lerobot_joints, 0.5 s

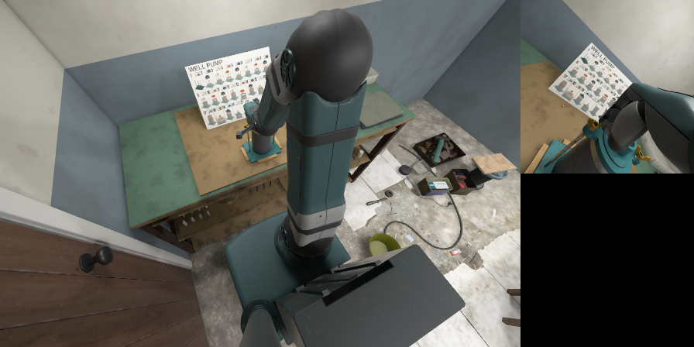R joints 8 14 138 -29 0, 554 -57 214, 34 -5 -94, 93 -14 34, 0, tips 21 44 80, 17 48 125, 6 44 74. Torso joints 692. Base. Head -24 60. Camera 2 146 797, 46 -21 -86, -41 -91 0
{"j1.pos": 8.4, "j2.pos": 14.0, "j3.pos": 137.7, "j4.pos": -28.7, "j5.pos": 0.0, "grip.pos": 0, "thumb_x.pos": 20.7, "thumb_y.pos": 44.3, "thumb_z.pos": 80.2, "index_x.pos": 17.2, "index_y.pos": 48.0, "index_z.pos": 124.6, "middle_x.pos": 6.0, "middle_y.pos": 43.8, "middle_z.pos": 74.4, "t1.pos": 692.0, "forward.pos": 0.0, "left.pos": 0.0, "turn_left.pos": 0.0, "pan.pos": -24.4, "tilt.pos": 59.7}

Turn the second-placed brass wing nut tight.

{"j1.pos": 7.6, "j2.pos": 10.5, "j3.pos": 143.3, "j4.pos": -30.8, "j5.pos": 0.1, "grip.pos": 0, "thumb_x.pos": 20.6, "thumb_y.pos": 44.5, "thumb_z.pos": 80.2, "index_x.pos": 16.1, "index_y.pos": 51.3, "index_z.pos": 125.7, "middle_x.pos": 6.0, "middle_y.pos": 43.8, "middle_z.pos": 74.3, "t1.pos": 692.0, "forward.pos": 0.1, "left.pos": 0.0, "turn_left.pos": 0.0, "pan.pos": -24.4, "tilt.pos": 59.6}
